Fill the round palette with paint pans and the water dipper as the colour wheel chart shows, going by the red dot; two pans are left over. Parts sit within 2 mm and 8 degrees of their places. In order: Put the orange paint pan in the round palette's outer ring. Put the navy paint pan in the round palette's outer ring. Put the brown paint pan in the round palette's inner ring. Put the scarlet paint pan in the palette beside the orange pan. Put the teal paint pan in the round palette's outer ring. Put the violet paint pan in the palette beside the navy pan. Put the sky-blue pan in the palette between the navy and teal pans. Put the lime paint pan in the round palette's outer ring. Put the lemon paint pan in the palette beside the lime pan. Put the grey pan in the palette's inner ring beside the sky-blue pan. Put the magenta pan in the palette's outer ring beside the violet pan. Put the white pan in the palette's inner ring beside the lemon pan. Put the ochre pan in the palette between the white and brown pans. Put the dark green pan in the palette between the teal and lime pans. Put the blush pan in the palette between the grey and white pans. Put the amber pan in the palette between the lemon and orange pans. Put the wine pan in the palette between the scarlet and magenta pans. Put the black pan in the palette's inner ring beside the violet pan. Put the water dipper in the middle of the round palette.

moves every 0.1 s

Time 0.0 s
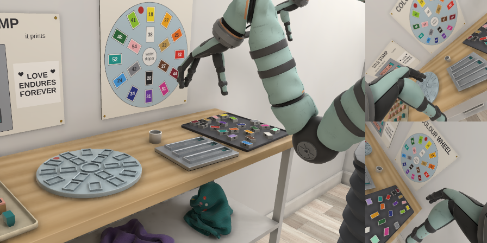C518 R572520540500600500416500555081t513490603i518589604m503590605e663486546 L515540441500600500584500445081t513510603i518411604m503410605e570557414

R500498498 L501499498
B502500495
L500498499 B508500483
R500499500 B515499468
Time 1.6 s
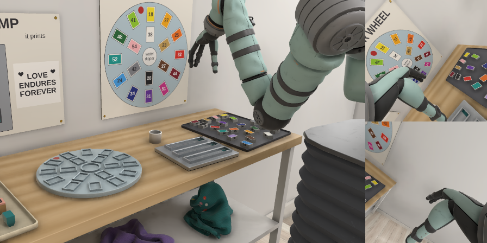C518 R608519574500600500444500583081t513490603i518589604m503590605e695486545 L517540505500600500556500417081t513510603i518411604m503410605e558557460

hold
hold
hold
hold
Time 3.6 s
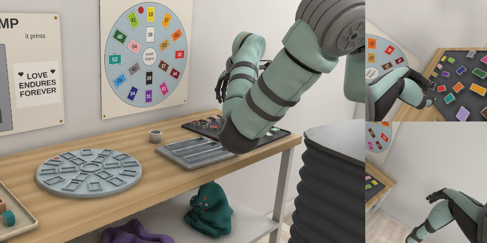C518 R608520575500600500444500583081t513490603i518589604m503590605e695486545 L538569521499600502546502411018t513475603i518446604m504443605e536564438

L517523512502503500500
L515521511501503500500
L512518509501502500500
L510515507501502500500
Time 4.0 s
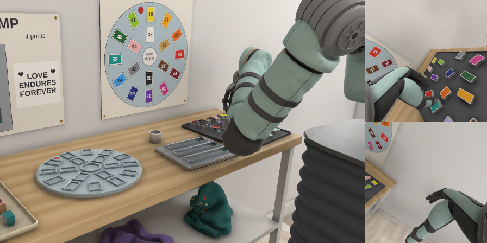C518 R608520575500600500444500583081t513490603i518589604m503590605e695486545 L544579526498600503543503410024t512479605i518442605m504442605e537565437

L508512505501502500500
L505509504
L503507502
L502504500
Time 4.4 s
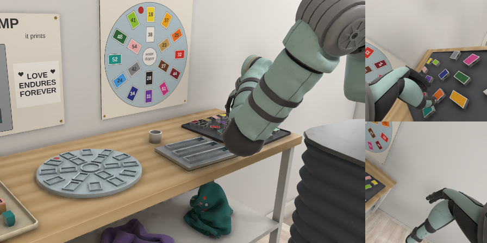C518 R608520575500600500444500583081t513490603i518589604m503590605e695486545 L547584528498600503541504409024t512479605i518442605m504442605e538565437

L501502499
hold
hold
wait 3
L500497498
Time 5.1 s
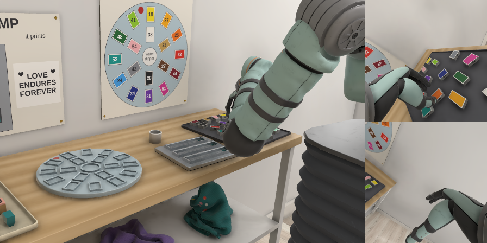C518 R608520575500600500444500583081t513490603i518589604m503590605e695486545 L547584528498600504541504409024t512479605i518442605m504442605e538566437

hold
hold
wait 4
L499505500501501501500
L498510501
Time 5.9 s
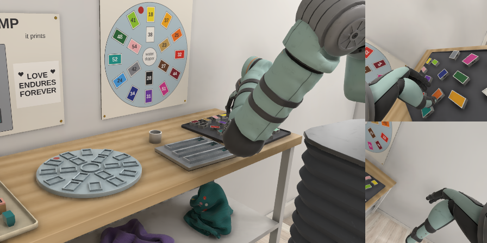C518 R608520575500600500444500583081t513490603i518589604m503590605e695486545 L547585528498600504541505409024t512479605i518442605m504442605e538566436

L498511500
L499511499
L500510499
L500508499t500496500i500503500m500502501
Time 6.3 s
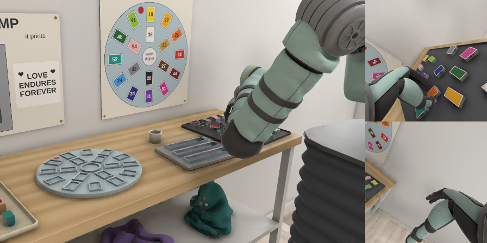C518 R608520575500600500444500583081t513490603i518589604m503590605e695486545 L546590528498600504541505409024t512479605i518442605m504442605e537566435

L500504499t500494500i500506500m500504501
L500501499t500494500m500505500
Lt500495500i500506500m500506500
Lt500498499i500502499m500501499
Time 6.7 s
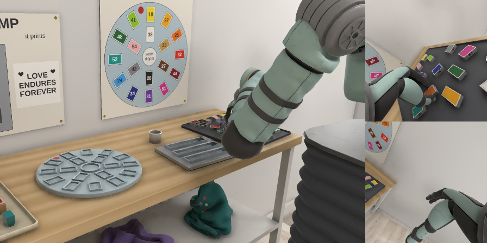C518 R608520575500600500444500583081t513490603i518589604m503590605e695486545 L546592529498600504541505409016t512475605i518447606m504446606e537566435

Lt501492497i500505498m500502498
Lt502485495i499508497m500504498
Lt502482494i499511496m500506498
L499496499
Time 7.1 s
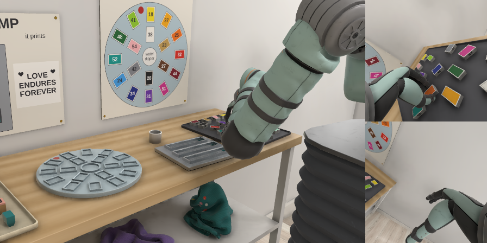C518 R608520575500600500444500583081t513490603i518589604m503590605e695486545 L546592529498600504541505409014t513474604i517447605m503447605e537566435

L499492499
L499485498
L498480497500499500500e497497504
L492479493500497500500
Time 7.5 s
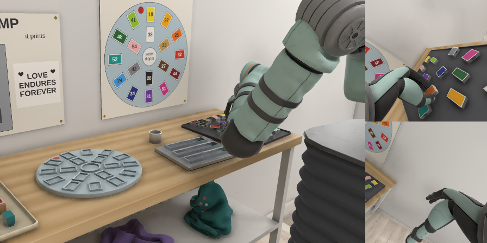C518 R608520575500600500444500583081t513490603i518589604m503590605e695486545 L546587528498600504541505409014t513474604i517448605m503447605e537565436

L485481488500495500500
L477487482500493500500
L469493476500490500500
L460496470500487500500
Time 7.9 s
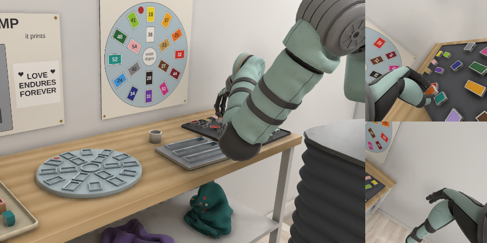C518 R608520575500600500444500583081t513490603i518589604m503590605e695486545 L535581521498600504551505414014t513474604i517448605m503447605e535566431

L453498465500485500500e489501474
L448499461500483500500e487500471
L443499458499482501500e488499471
L441499456499481501500e489497472
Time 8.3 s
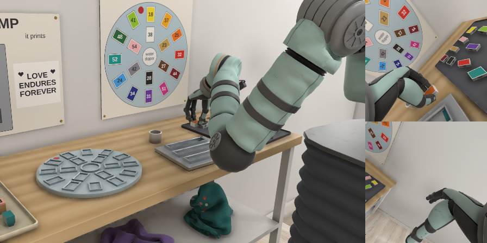C518 R608520575500600500444500583081t513490603i518589604m503590605e695486545 L511581505497600503571505430014t513474604i517448605m503447605e530567418

L441499457500481500500e489495474
L441499457500481500500e489494477
L442499457499481501500e488493480
L444499458499482501500e488491483
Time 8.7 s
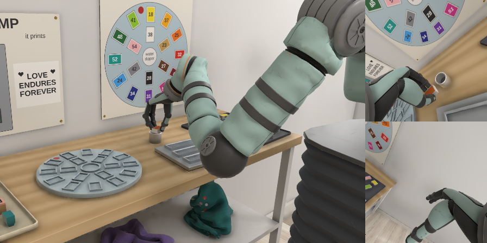C518 R608520574500600500444500583081t513490603i518589604m503590605e695486545 L484581488496600502588504453014t513474604i517448605m503447605e524564407

L447499461500483501500e489491486
L454498466500485501500e490491490
L462499471499487501500e491492494
L471502478500490501500e493494496
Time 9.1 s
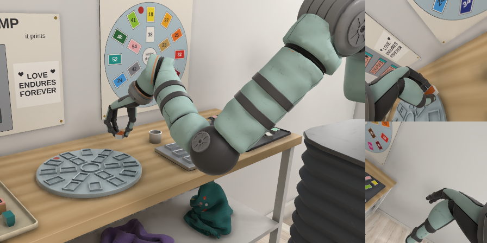C518 R608519574500600500444500583081t513490603i518589604m503590605e695486545 L463581473495600501597505474014t513474604i517448605m503447605e519560403

L479505483500493501500t500484494e495496497
L487510489500495501500e498498498
L494513495
L498511498500499500500
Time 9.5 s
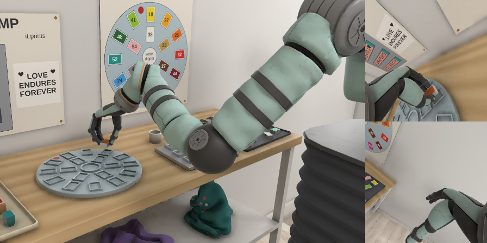C518 R608519574500600500444500583081t513490603i518589604m503590605e695486545 L456586469495600501598505482014t511474604i517448605m503447605e518559401

L500506499
L501502499
L501500499
hold
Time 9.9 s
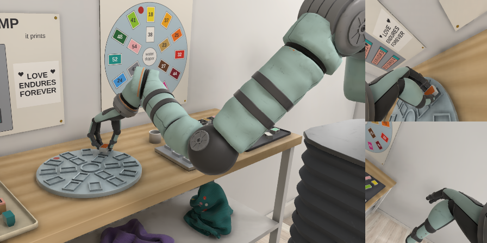C518 R608520574500600500444500583081t513490603i518589604m503590605e695486545 L456588468495600501598505482014t511474604i517448605m503447605e519559401

hold
hold
hold
L501498500t502484495
hold
L501498500
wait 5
L501500499500499500500
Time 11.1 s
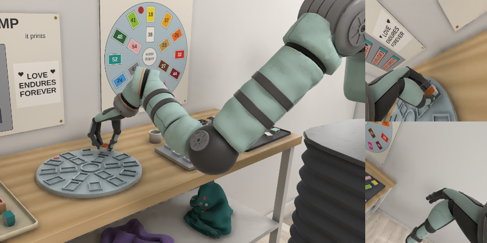C518 R608520574500600500444500583081t513490603i518589604m503590605e695486545 L456588469495600501598505482014t511474604i517448605m503447605e519559401

L502501499
L502502499500499500500
L501503499
L501503499
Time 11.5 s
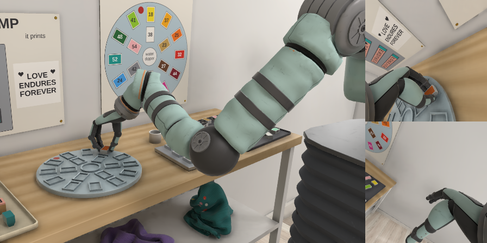C518 R608520574500600500444500583081t513490603i518589604m503590605e695486545 L456590468495600500599505484014t511474604i517448605m503447605e520560401

L501502500
L500501500
hold
hold
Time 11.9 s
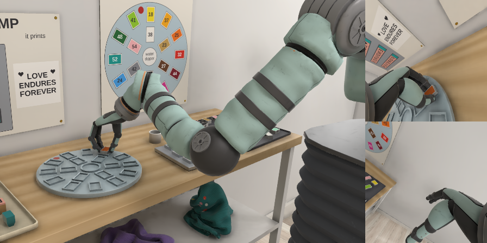C518 R608519574500600500444500583081t513490603i518589604m503590605e695486545 L456590468495600500599505484014t512474604i517448605m503447605e520560401

Lt502488497i500508498m500504499
L501499499t501496499i500503499m500501499
Lt500501500i500499500m500499500
Li500499500m500499500
Lt500502500i500498500m500498500
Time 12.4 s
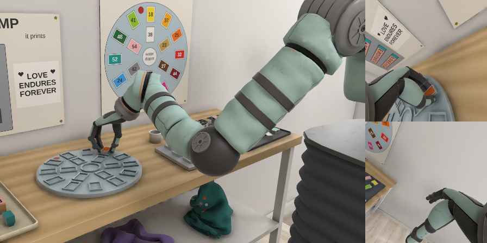C518 R608520574500600500444500583081t513490603i518589604m503590605e695486545 L456590468495600500599505484017t512476604i517446605m503446605e520560401

Lt500502500i500498500m500497500
L500496500t500503500i500497500m500496500
L500492500
L502487500i500498500
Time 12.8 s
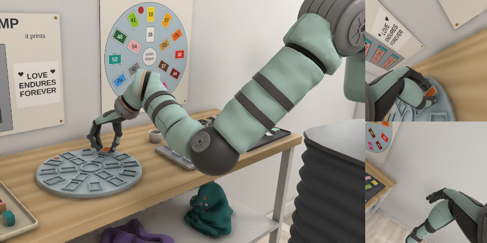C518 R608520574500600500444500583081t513490603i518589604m503590605e695486545 L456589469495600501599505484023t512478604i517443605m503442605e519560401

L505483502500501500500t501501500
L510485507500503500500
L515489512500505500500
L522494516500507500500
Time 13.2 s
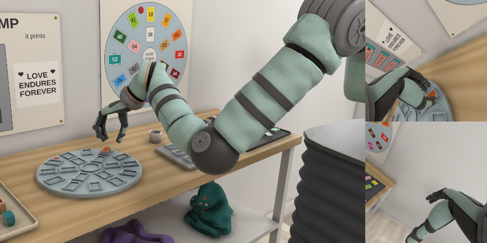C518 R608520574500600500444500583081t513490603i518589604m503590605e695486545 L460583472495600501598505479025t512479604i517442605m503442605e520561403

L528498521500509500500e504504505
L535499527500511500500e505505508
L541499532500513499500e507507513
L546499537500516499500e509507517
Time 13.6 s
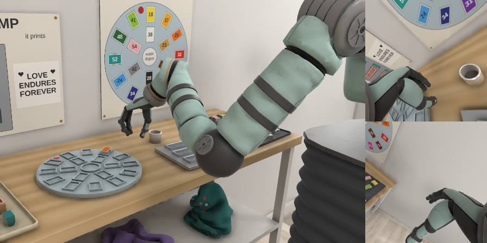C518 R608520574500600500444500583081t513490603i518589604m503590605e695486545 L476583483495600501593505463025t512479604i517442605m503442605e523563406

L551498541500517500500e509506520
L554498542501517500500
L554499542501518499500
L554499543500518499500
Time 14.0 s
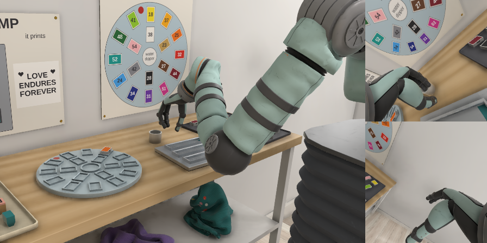C518 R608520574500600500444500583081t513490603i518589604m503590605e695486545 L500583501496600503580505440025t512479604i517442605m503442605e528566416

L554498543500518499500e507500531
L554498543500518499500e506497531
L553499542501518499500e508496533
L552498541501517499500e509495532
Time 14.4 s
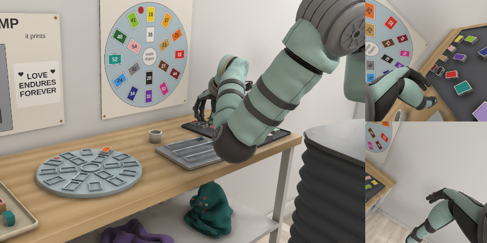C518 R608520575500600500444500583081t513490603i518589604m503590605e695486545 L525583520497600503560504420025t513479604i517442605m503442605e533566430

L548498538501516499500e509493532
L542498533501514499500e506491529
L537499528500512499500e496486526
L530499523500510499500e495486522
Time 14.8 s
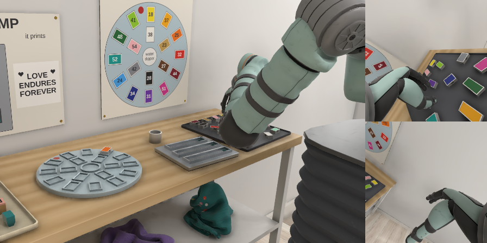C518 R608520575500600500444500583081t513490603i518589604m503590605e695486545 L546583535498600503541504409025t513479604i517442605m503442605e536561443

L522500518501508499500e495487518
L516504512501506499500e492488512
L509507507e494492507
L504507503500502500500
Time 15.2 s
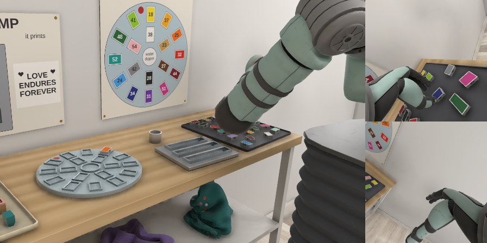C518 R608520575500600500444500583081t513490603i518589604m503590605e695486545 L554585541498600504533504406025t513479604i517442605m503442605e534557449

L501505500
L500501499501500499500
hold
hold
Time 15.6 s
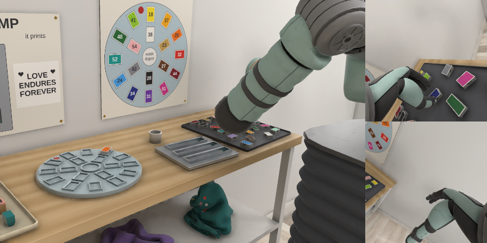C518 R608520575500600500444500583081t513490603i518589604m503590605e695486545 L554587541499600504532504406025t513479604i517442605m503442605e534557449

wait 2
L499499498
hold
L499498498
hold
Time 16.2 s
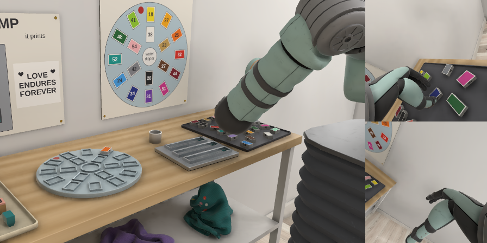C518 R608520575500600500444500583081t513490603i518589604m503590605e695486545 L554587541499600504532504406025t513479604i517442605m503442605e534557449

hold
hold
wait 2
L500504499
L500510499500500501500
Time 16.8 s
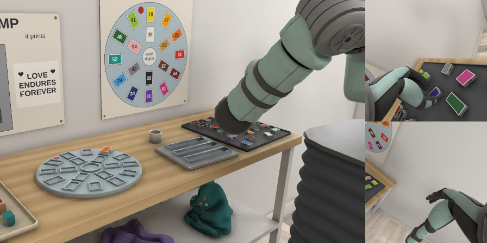C518 R608520575500600500444500583081t513490603i518589604m503590605e695486545 L554589541499600504532504406025t513479604i517442605m503442605e534557449

L500510499
L499508499500500500500t500497500i500503500m500502500
L500504499t500495500i500505500m500504500
L500501499i500505500
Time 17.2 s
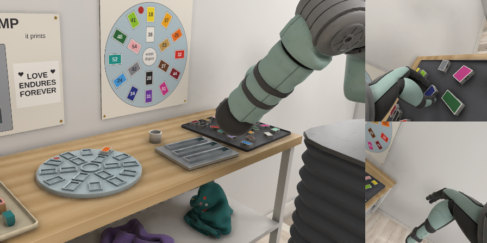C518 R608520575500600500444500583081t513490603i518589604m503590605e695486545 L554592541498600504532504405019t513476604i517446605m503444605e534558448

Lt500496500i500505500m500504500
Lt500501500i500501500m500504500
Lm500504501
Lt501494499i500505499m501500500
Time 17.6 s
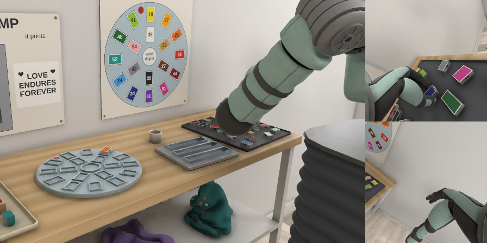C518 R608520575500600500444500583081t513490603i518589604m503590605e695486545 L554592541498600504532504405017t513477605i517447606m503448606e534558448

Lt501486496i500509497m501501498
L500496499t502481494i500511496m500503497
L500492499t502483494m500504498
L499485498t502484495i499511496m500505499
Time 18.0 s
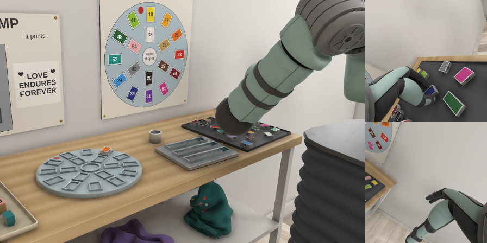C518 R608520575500600500444500583081t513490603i518589604m503590605e695486545 L554590542498600504532504406014t513474604i518448605m503447605e534558449

L498480496
L496479493500498500500m500505498
L493481490500496500500
L490487484500494500500
